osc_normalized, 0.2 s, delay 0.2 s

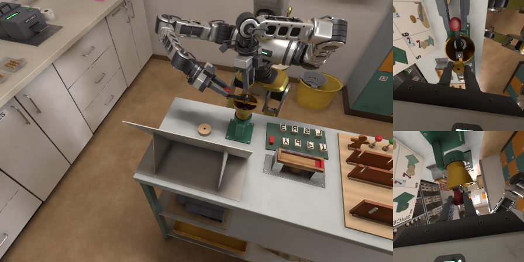R 437 -20 1092, -12 89 -44, -99 -12 2, 23. L 421 59 1148, 3 19 -98, -99 13 0, 27. Base. Camera 1098 236 1713, -54 -32 -78, -49 87 -2

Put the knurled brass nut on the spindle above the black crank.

[0.016, 0.010, 0.010, -0.026, -0.016, 0.045, 1.00, 0.000, 0.000, 0.000, 0.000, 0.000, 0.000, 1.00, 0.000, 0.000, 0.000]
